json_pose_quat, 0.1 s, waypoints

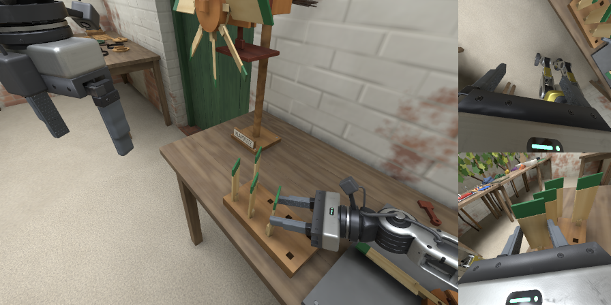R 418 16 145, 6 97 -25, 100 -6 0, 50. L 278 293 376, 0 0 -100, 0 -100 0, 110. Base. Camera 121 29 540, 73 26 -63, 34 -94 0
{"right": {"position": [0.418, 0.016, 0.145], "rotation": [0.419, -0.575, -0.543, -0.446], "gripper": 0.050}, "left": {"position": [0.278, 0.293, 0.376], "rotation": [0.000, -1.000, 0.000, 0.000], "gripper": 0.110}, "base": [0.000, 0.000, 0.000]}

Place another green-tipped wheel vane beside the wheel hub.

{"right": {"position": [0.417, 0.012, 0.179], "rotation": [0.424, -0.576, -0.540, -0.444], "gripper": 0.040}}
